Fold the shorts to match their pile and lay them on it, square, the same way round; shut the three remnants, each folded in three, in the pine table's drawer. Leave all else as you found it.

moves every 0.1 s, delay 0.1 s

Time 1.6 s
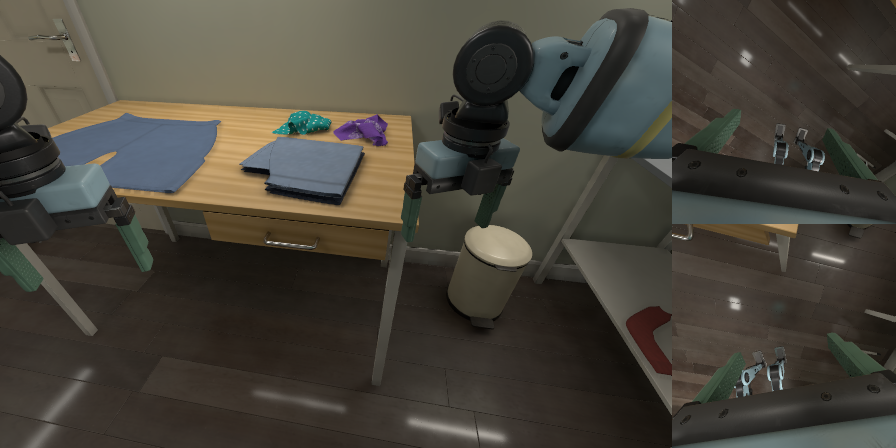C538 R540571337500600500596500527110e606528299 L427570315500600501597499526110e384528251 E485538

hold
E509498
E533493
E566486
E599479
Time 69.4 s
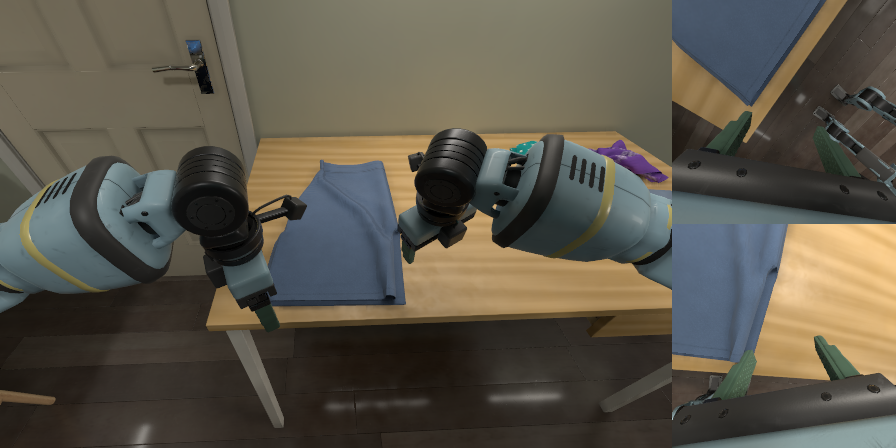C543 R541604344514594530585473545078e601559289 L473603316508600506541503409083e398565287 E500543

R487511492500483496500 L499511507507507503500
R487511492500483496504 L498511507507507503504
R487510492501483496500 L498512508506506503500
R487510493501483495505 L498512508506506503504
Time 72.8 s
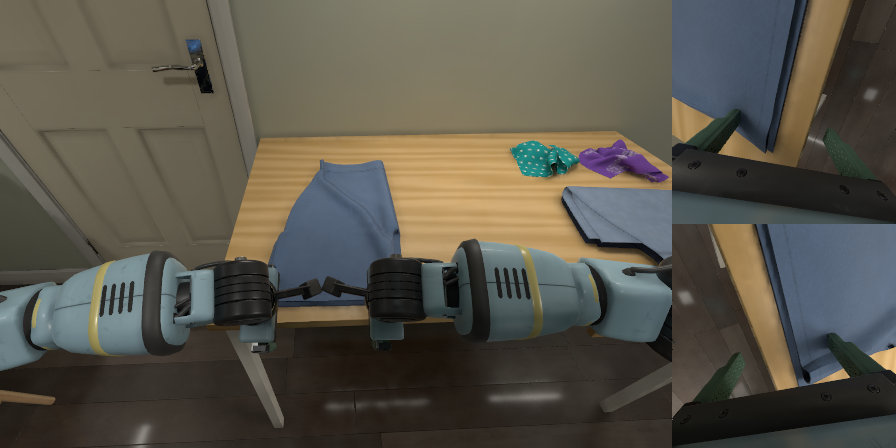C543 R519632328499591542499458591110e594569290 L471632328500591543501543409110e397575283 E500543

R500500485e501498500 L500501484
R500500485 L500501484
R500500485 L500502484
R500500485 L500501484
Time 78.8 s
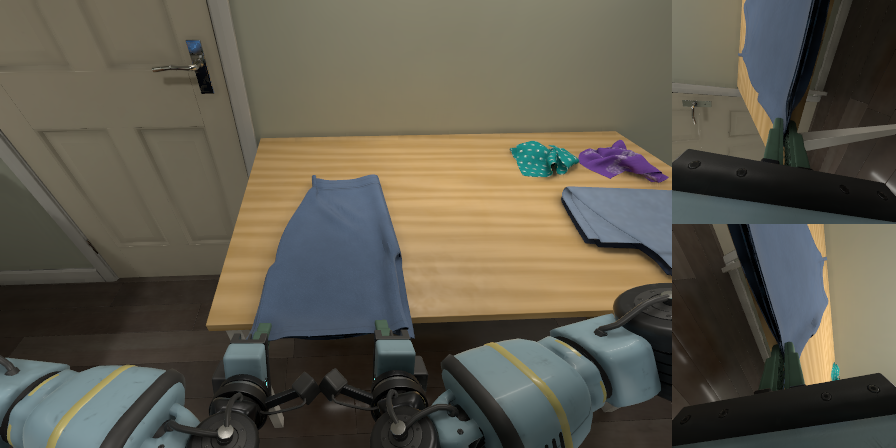C543 R519620313499548588499412547004e591577288 L471620313500547588500588453004e396584278 E500543

R501481481487500500500e503489504 L500480482486499500500
R500481482486500500500e501489504 L500481483486499500500
R500481483486501500500e500491504 L500481484486500500500
R500481483486501500500e499491503 L501483486487500500500
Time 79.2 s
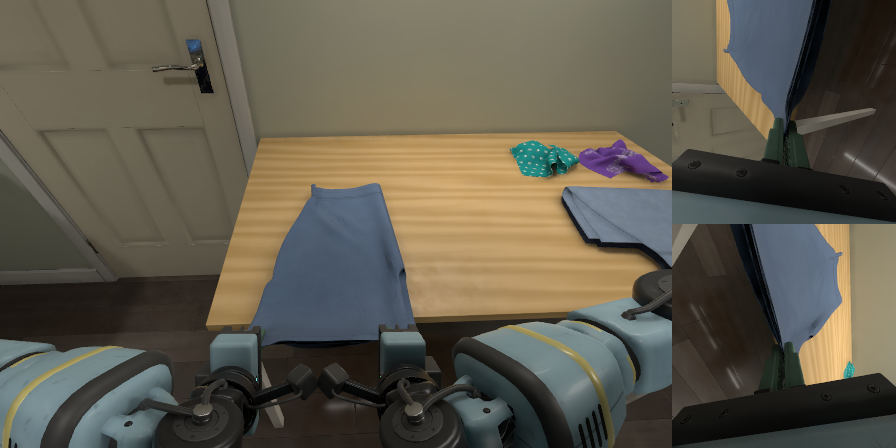C543 R519612306499564577500423564004e592573289 L471612306500564577500577436004e396580280 E500543

R500482484487500500500e498486505 L501490491492500500500
R500488490492500500500e499488505
R500496496496500500500 L500501500499500501500
hold
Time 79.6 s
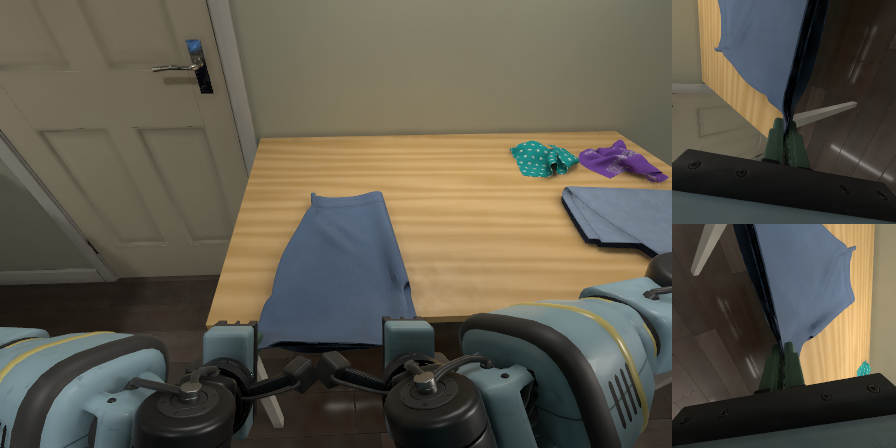C543 R519607301500573568500432573004e592569291 L471609303500569572500572431004e397579281 E500543

R500500500
L500500500
hold
R500500499
hold
R500500499
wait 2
R500492500494500500500e502486503 L500491500493499500500
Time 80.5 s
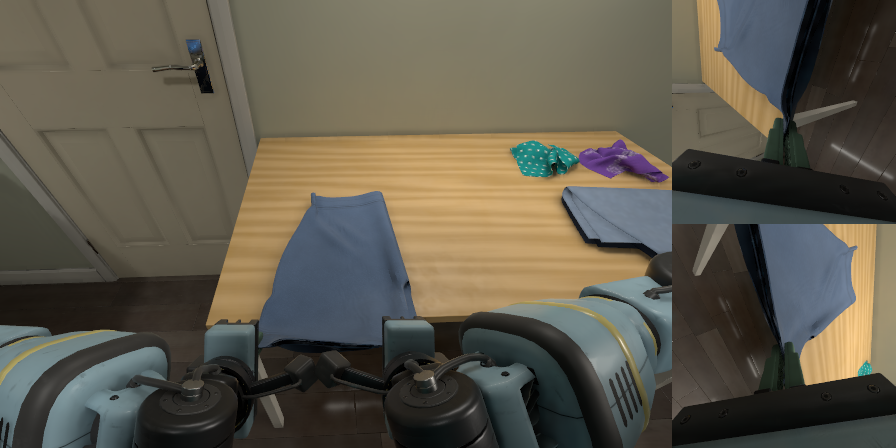C543 R519607301500573568500432573004e592569291 L472609303499570572500572430004e397579282 E500543

R500483501488500500500e504472506 L499481501486499499500e499479508
R500478501486500500500e506465505 L499475501483499499500e497468512
R500479500486499500500e506465504 L499475501483499499500e497464511
R501479500486499500500e507466502 L500476500483500500500e498465509
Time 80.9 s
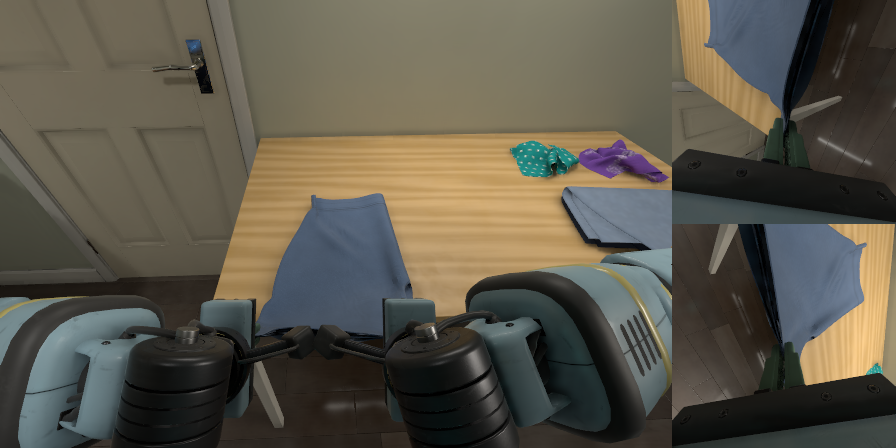C543 R519600301500583556499444583004e594556293 L471601304499582558501558418004e397568286 E500543

R501480500486500500500e506469500 L500477500484500500500e497468507
R500486500491500500500e503480500 L500485499490500499500e498479503
L499495499
hold
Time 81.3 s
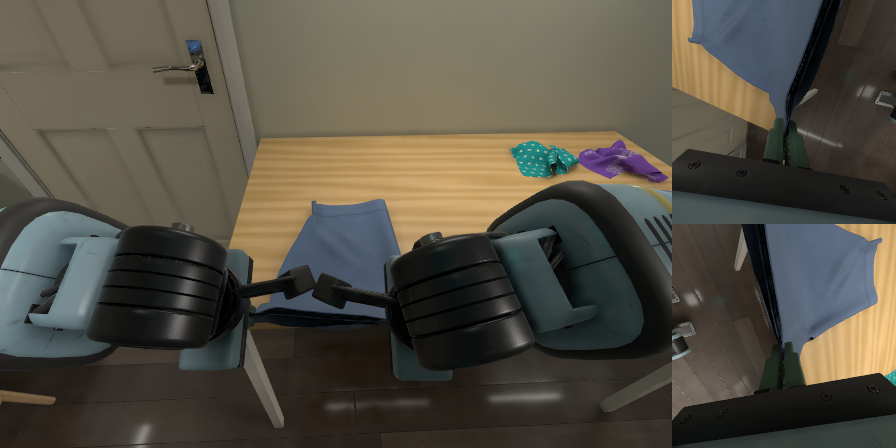C543 R519594301499591543499457590004e595548293 L471594304500591543501543410004e396559288 E500543

L500500500
hold
B495500499
B484501499
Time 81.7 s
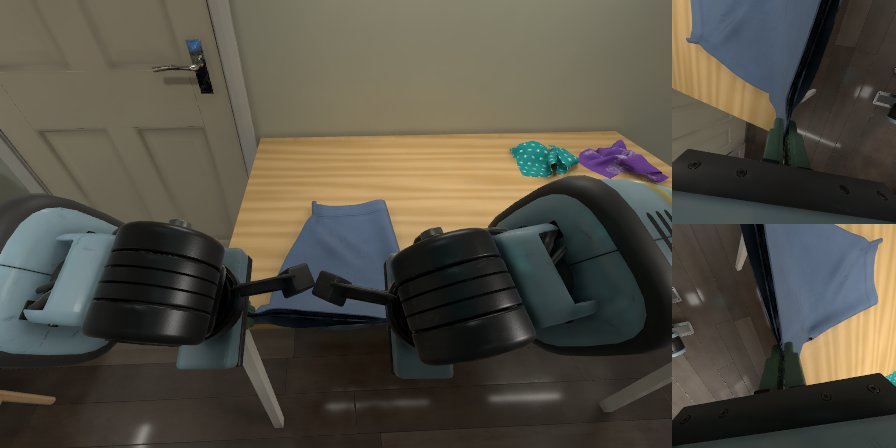C543 R519594301499591542499458591004e595547293 L471593304500591542501542409004e396559287 E500543

B471501499
B467500500
B474499500
hold
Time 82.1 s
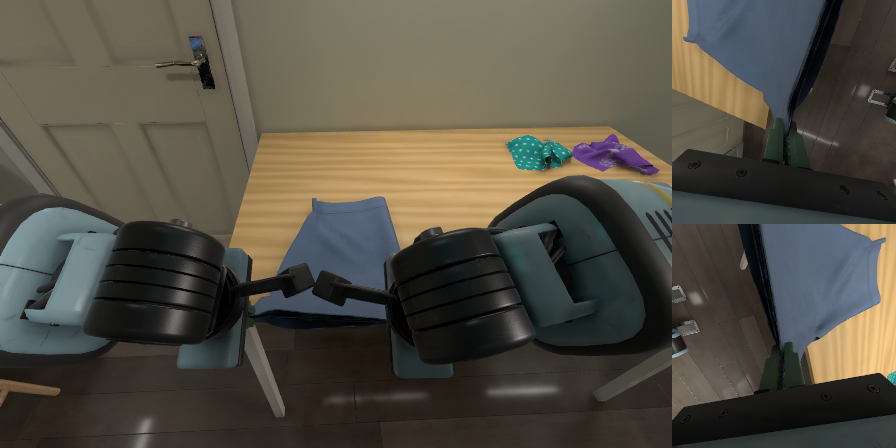C543 R519594301500591542499458591004e595548293 L471594304500591542501542409004e396559288 E500543

hold
hold
hold
hold
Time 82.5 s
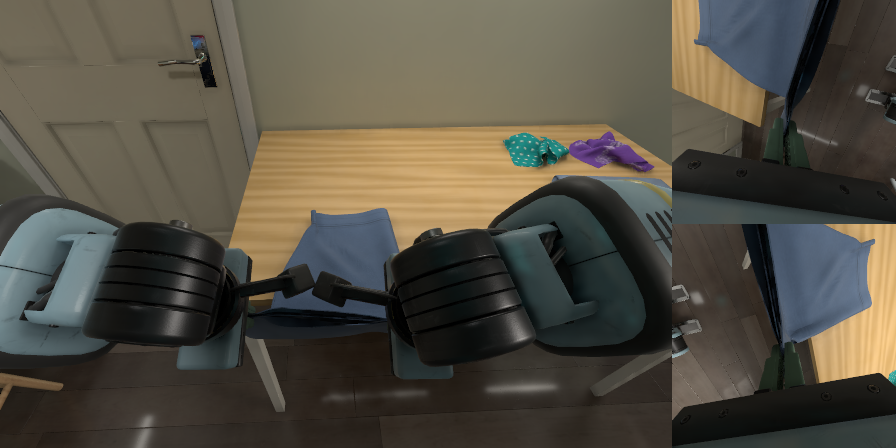C544 R519594301500591542499458591004e595547292 L471594304500591542501542409004e396559287 E500543

hold
hold
hold
hold
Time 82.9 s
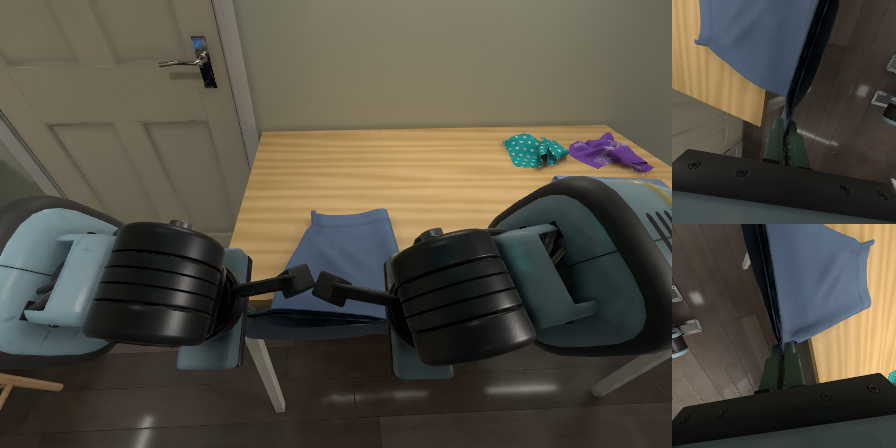C543 R519594301499591542499458591004e595547293 L471594304500591542501542409004e396559287 E500543

hold
hold
hold
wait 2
R500496509493500500500 L499496506493500500500e497489500
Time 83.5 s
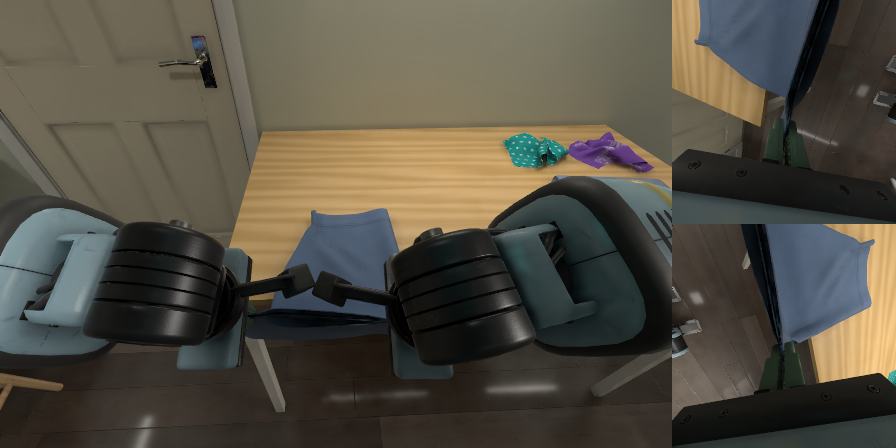C543 R519594301499591542499458591004e595547293 L471594304500591542501542409004e396559287 E500543

R499492519487500500500 L499493513487500500500e497480501
R499490523484500500500 L499491516484500500500e499483502
R499491522484500500500 L499491515484500500500e502490503
R499490522484500500500 L499490515484500500500e504487504
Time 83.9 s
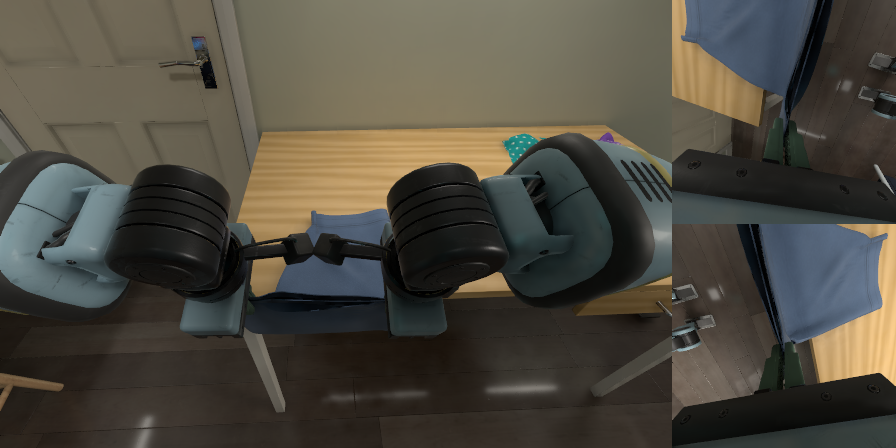C543 R519591308500596528499472596004e596546293 L471592308500596528501528404004e395553288 E500543

R500490521486500500500 L499490514485500500500e505484504
R500494513491500500500 L500493509491499500500e504488503
hold
L500500499500500500500
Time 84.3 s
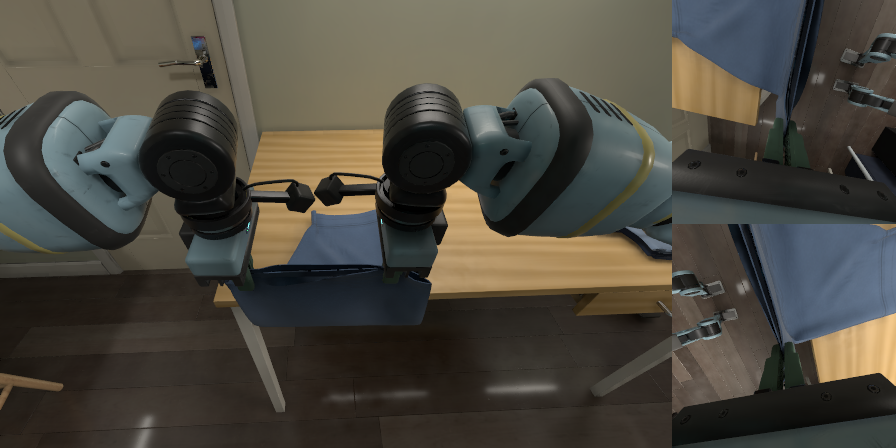C543 R519588316500600509499491600004e593545293 L471588314500600509501509400004e397548289 E500543

hold
L499500500
hold
R500500501
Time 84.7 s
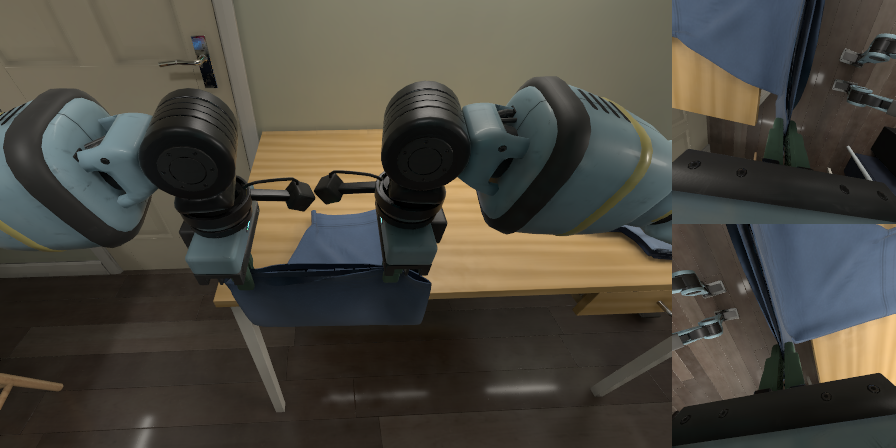C543 R519587316500600509499491600004e593545294 L471588313500600509501509400004e397547289 E500543

R501500501
hold
L500500500
R500500500
hold
B501500500
B509501500
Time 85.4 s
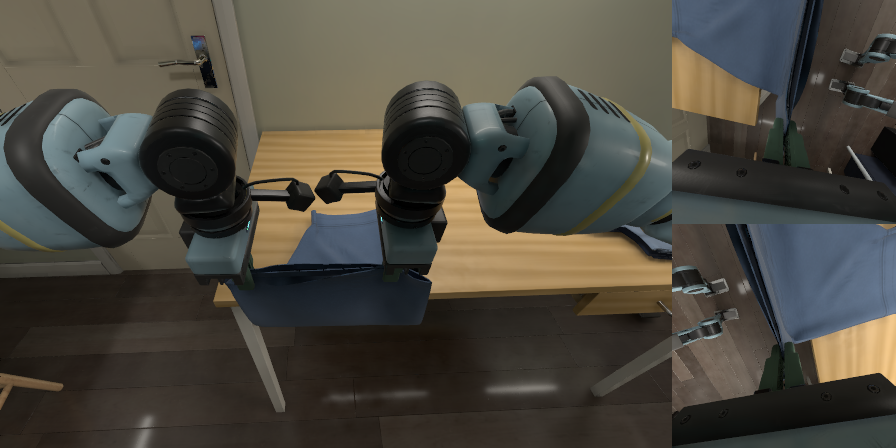C543 R519587316500600509499491600004e593545294 L471588314500600509501509400004e397548290 E500543

B524502500
L499501503499500500500 B540503501
B550503501
B553503501
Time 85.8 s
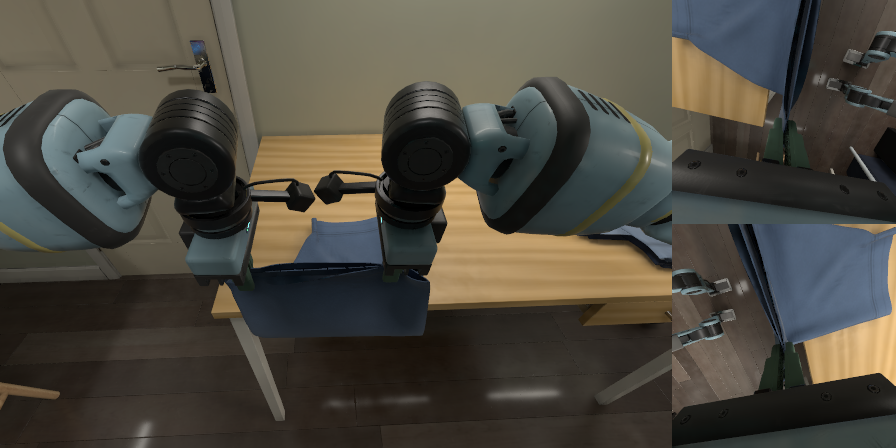C543 R519587316500600509499491600004e593545295 L471587314500600509501509400004e397548291 E500543

B547503500
B535502500
B519501500
hold
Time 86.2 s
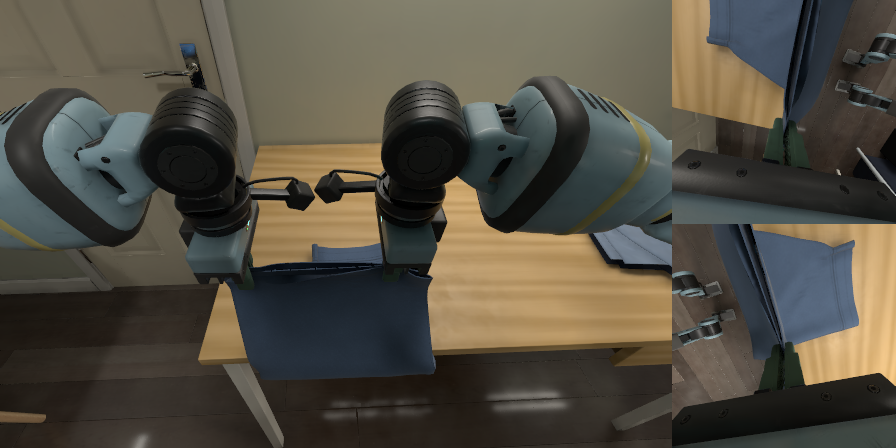C544 R519588316500600508499492600004e593545293 L471588313500600508501508400004e397547288 E500543

hold
L500499497
hold
hold
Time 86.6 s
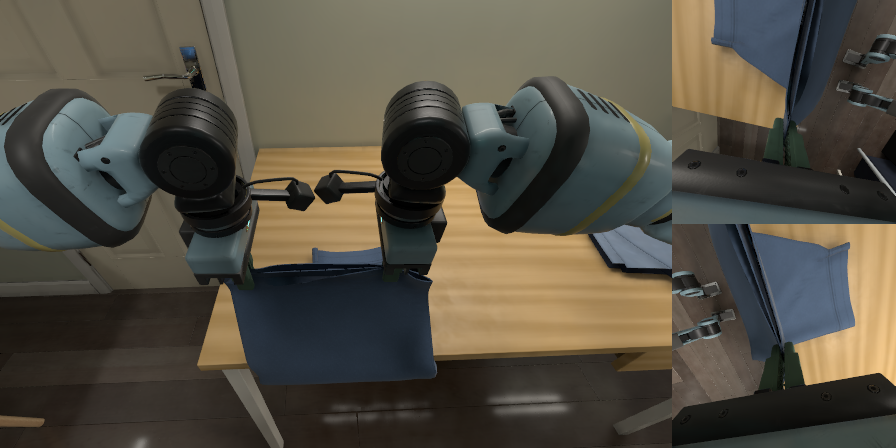C543 R519587316500600509499491600004e593545294 L471587314500600509501509400004e397548290 E500543

hold
hold
hold
hold
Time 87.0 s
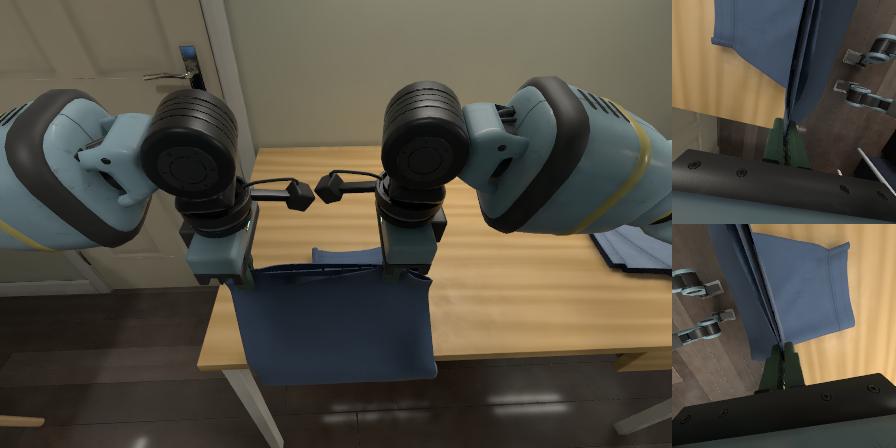C543 R519587316500600509499491600004e593545294 L471588314500600509501509400004e397548290 E500543

hold
R499507506494499500500 L499507505494499500500
R499514512489499500500 L499514510489499500500
R498518515486499499500 L499518513486499499500
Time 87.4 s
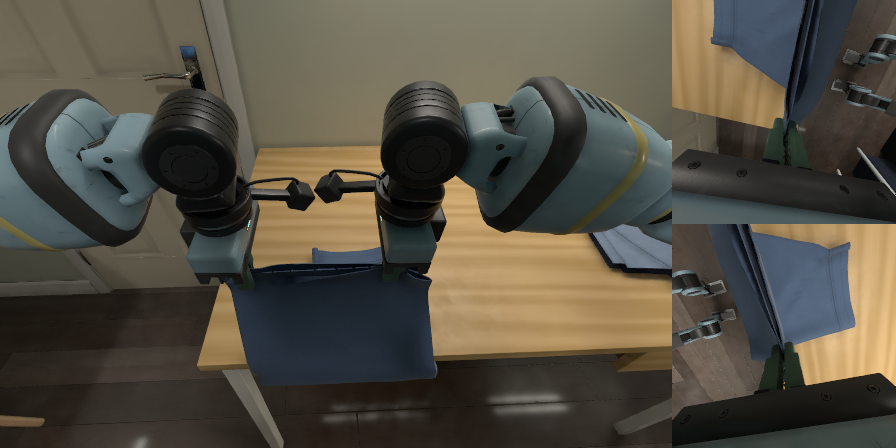C543 R518588317500600506498494600004e592546294 L471589314500600506502506400004e398548290 E500543

R498517515486498499500 L498517513486498499500
R498516514486498500500 L498516512487498499500
R499516514487499500500 L499516512487498500500
R499517515487499499500 L499516512487499500500
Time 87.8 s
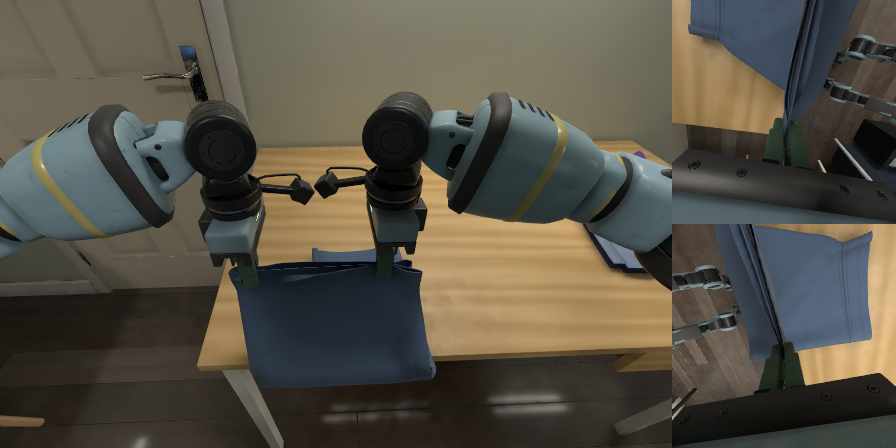C543 R518596323501599485496515599004e586550296 L470596320501599485504485401004e402553292 E500543

R498516515487498499500 L499516512487499499500e515502506
R498516512489499500500 L498515510489499499500e512496505
R499516509492500500500 L499514509492499500500
R500516507494500500500 L499516508494500500500
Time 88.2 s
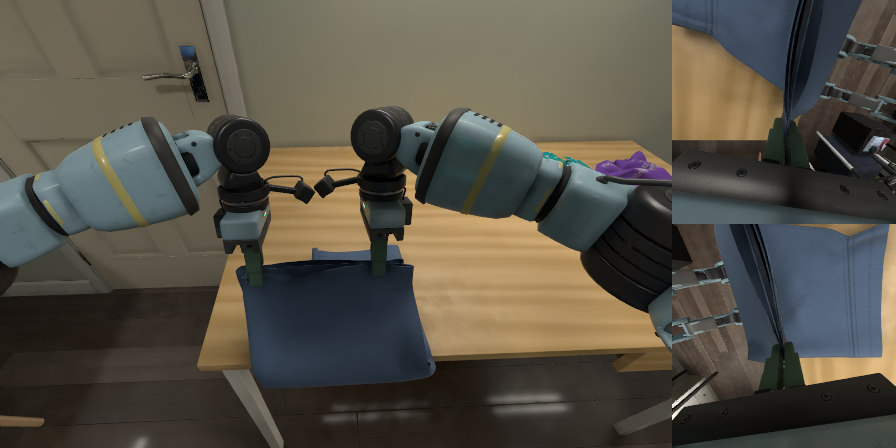C543 R517603329502594467494533594004e575554298 L470603325502594467505467406004e408554294 E500543

R500516507494500499500 L499516508493500500500
R500516508493500499500 L499516508493500500500
R499516509493500499500 L499516507493500500500
R499516509493500499500 L499516507493500499500
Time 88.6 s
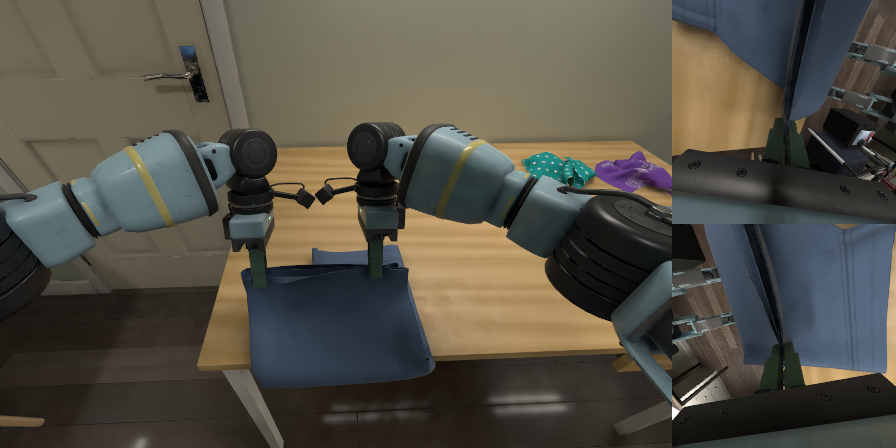C543 R517610332502591458495542590004e567558298 L469610328502591458506457410004e414558296 E500543

R500515508494500500500 L499514507494500499500
R500509504496500500500 L499509505496500500500
hold
hold
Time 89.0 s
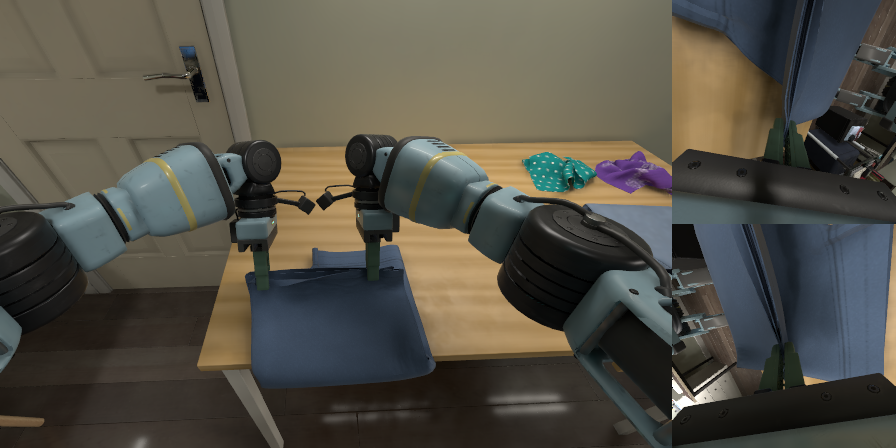C543 R517616335503586450495551586004e555560298 L469616331503586450505449414004e422561297 E500543

hold
hold
L500500500
hold
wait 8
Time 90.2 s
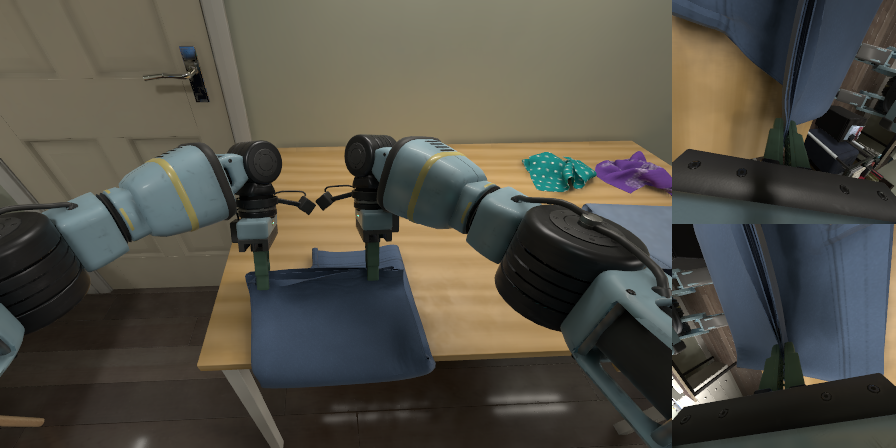C543 R517615336503587450495550586004e555560298 L469616331503586450505450414004e421561297 E500543

R500504502 L500504502
R500508503 L500509503
R500510503 L500512504
R500509503 L500511505
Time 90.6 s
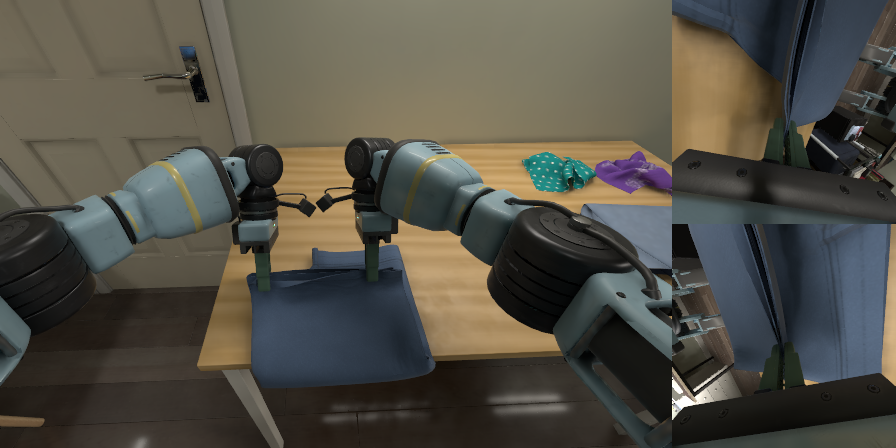C543 R517618337503586450495550586004e552561297 L469619332503586450505450414004e423562297 E500543

R500509503 L500510504
R499509503 L500510503
R499506502 L499507502
hold
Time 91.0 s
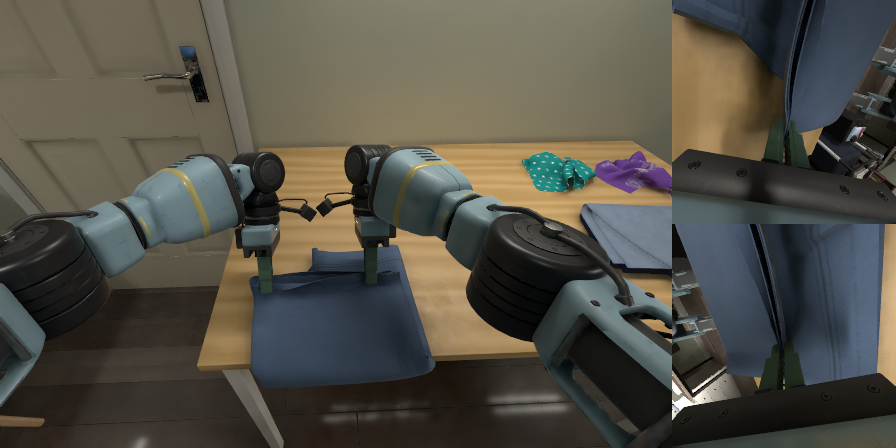C543 R516621338503586450495550586004e547561296 L469622333503586450505450414004e425564297 E500543

hold
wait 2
L500500500500500500500
R500499499
hold
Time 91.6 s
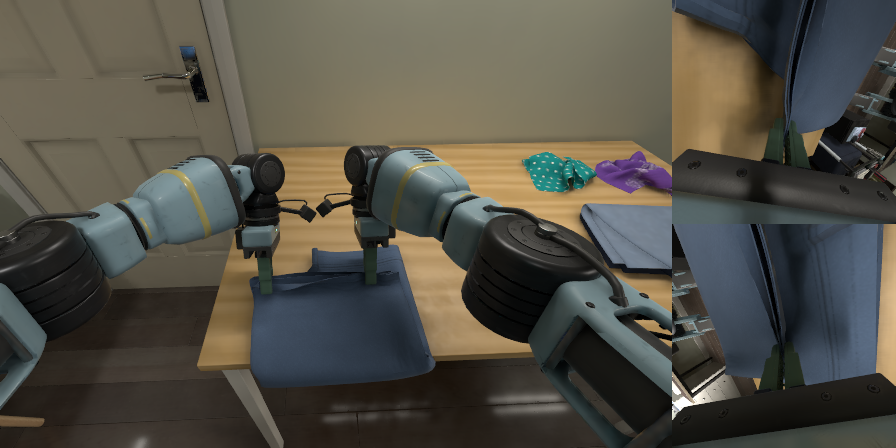C543 R516621338503587450495550586004e547561296 L469623334503587450505450414004e426564297 E500543

hold
hold
R500498500500500500510 L500498501500500500510
R500496501500500500520 L500496501500500500520
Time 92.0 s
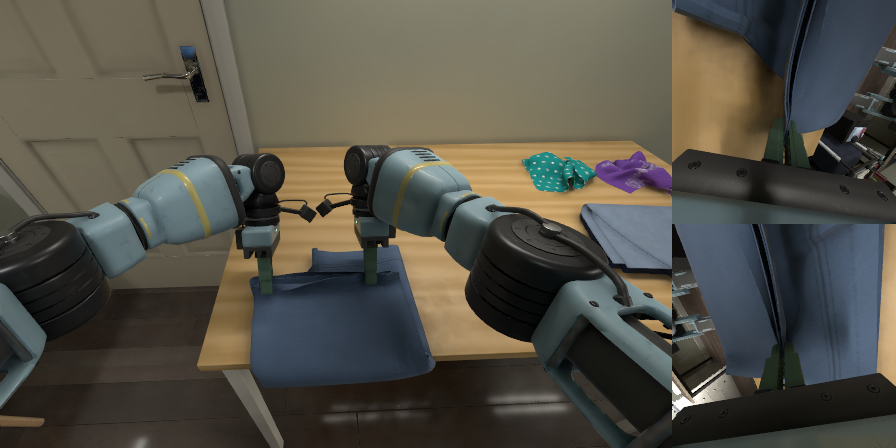C543 R516621338503587450495550586012e547561296 L469622334503587450505450414004e426564297 E500543

R500495501 L500495501
R500496501500500500514 L500495501500500500534
R500496501501500500500 L500495502501500500500
R500495501502500500514 L500495502502500500540
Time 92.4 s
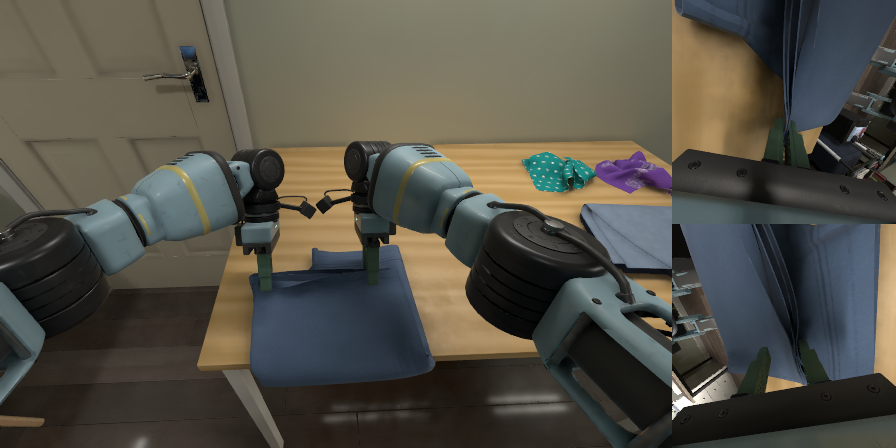C543 R516619338503587451495550587038e548560297 L469620334503587451505451413014e426563297 E500543

R500495501502500500500 L500495502502500500538
R500495501502500500514 L500495501502500500538
R500495501502500500500 L500496501502500500500
R501494500503500500506 L500494501503500500515e494492501
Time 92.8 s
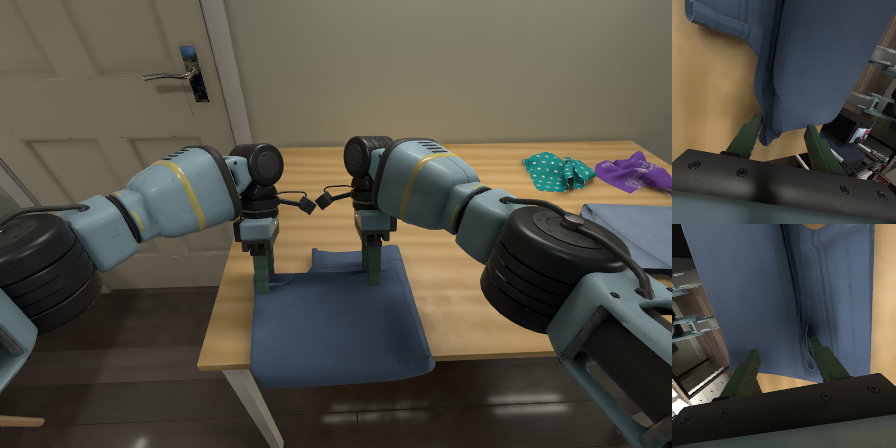C543 R516617339503588453495547588066e551560297 L469618335503588453505453412064e424562297 E500543

R502488499507500501500e531492505 L500487500506500500500
R502480498510500501506 L500479498510500501505
R503475496512500501500 L500473497512500501500
R503473495513500501500 L500471497513500501500
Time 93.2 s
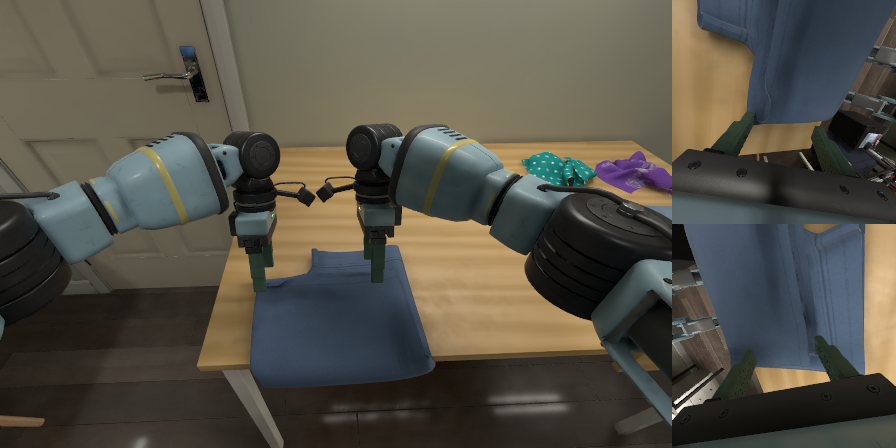C543 R517611338503593463495537593078e563557299 L469612335502593463506463407077e418557297 E500543

R503478496510500501500 L500477498510500501500
hold
hold
hold
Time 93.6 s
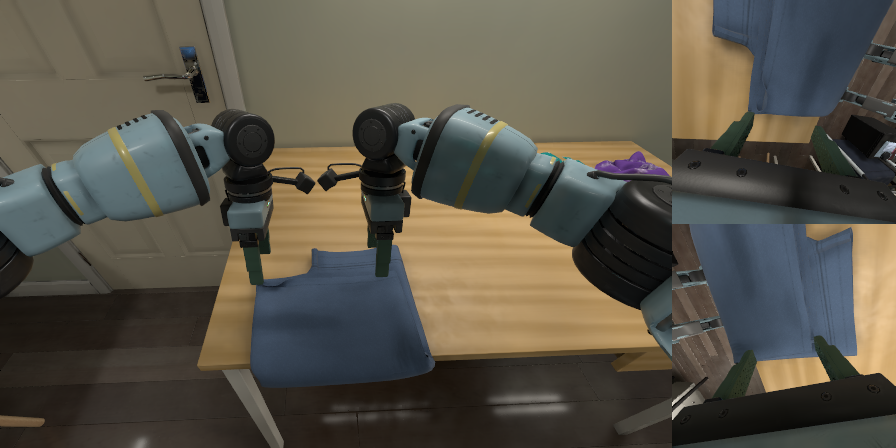C543 R518604337501597474494526596078e574553298 L469604334501597474506474404077e412553296 E500543

L500500500
B494499500
B481497500
B466495499
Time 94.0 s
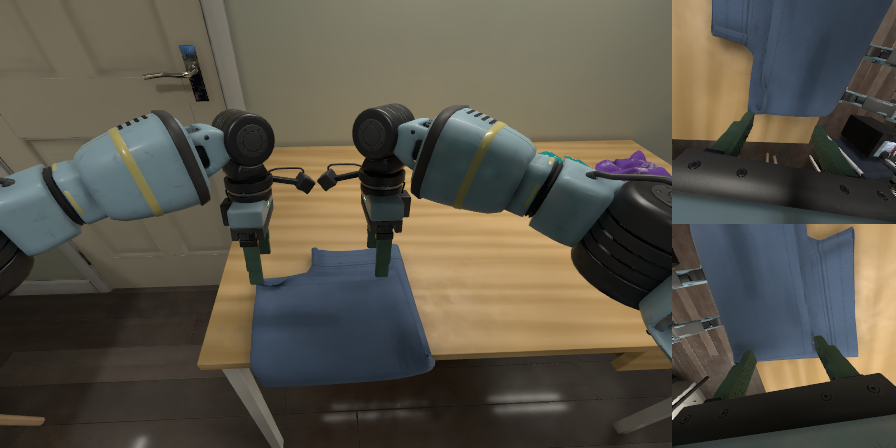C544 R518605336501596473494527596078e574553297 L469605333501596473506473404077e412552294 E500543

B456494499
B456494499
B465495500
B481498500
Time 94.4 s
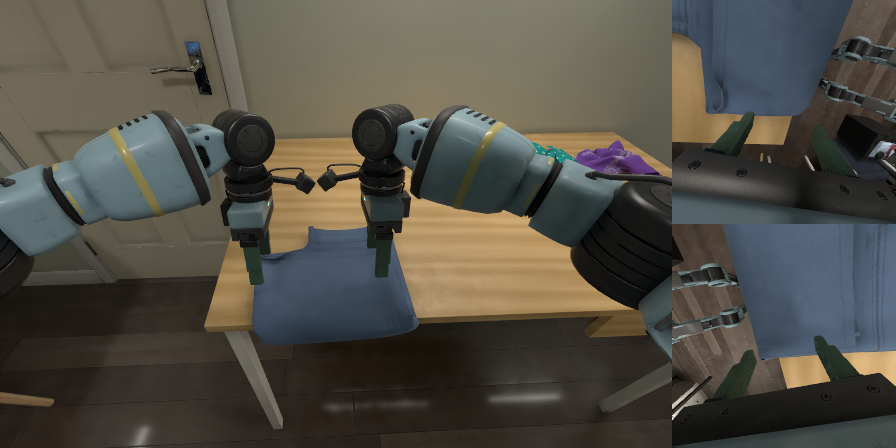C543 R518604337501597474494526596078e573553302 L469604334501597474506474404077e411553299 E500543

R500502504
hold
hold
hold
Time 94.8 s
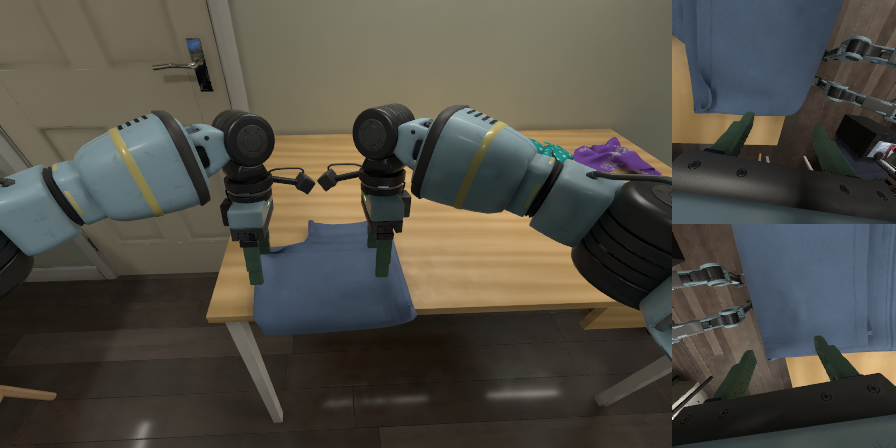C544 R518604337501596474494526596078e574553298 L469605334501596474506474404077e412553295 E500543

hold
hold
hold
R503501495507500500500 L502501495507500501500
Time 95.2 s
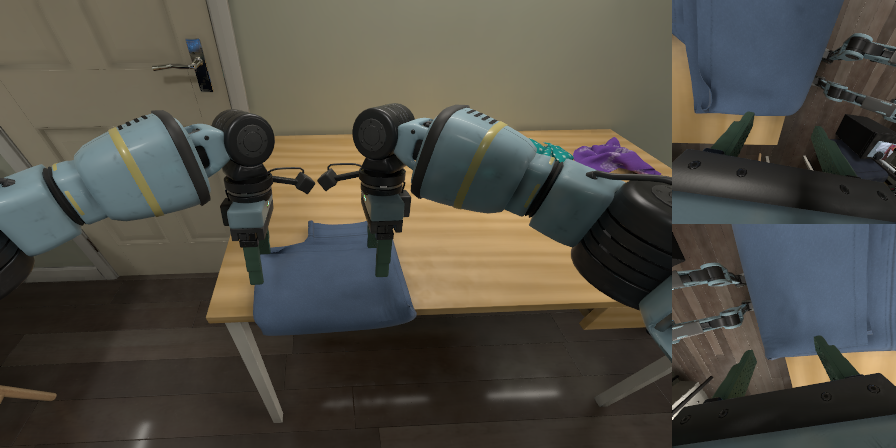C543 R518604337501596474494526596078e574553298 L469604334501597474506474404077e412553295 E500543

R506501489515500500500 L505501490514500501500
R507501486518501501500 L506500487517501501500
R507500487517501501500 L506500488518501501500
R507501488517500501500 L506501489517501501500
